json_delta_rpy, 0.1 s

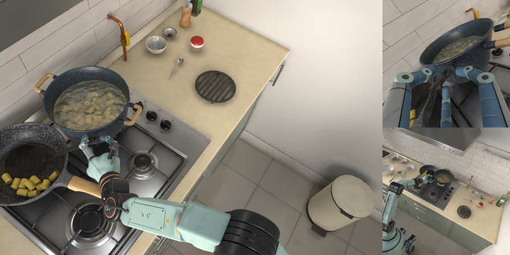R 712 -37 1068, 87 -44 -22, -40 -37 -84, 44, tips 0 -30 147, 26 15 147, -26 15 147. Camera 280 206 1880, 23 -49 -84, -82 -56 10

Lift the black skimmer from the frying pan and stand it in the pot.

{"arm": {"grip": 0.32}}
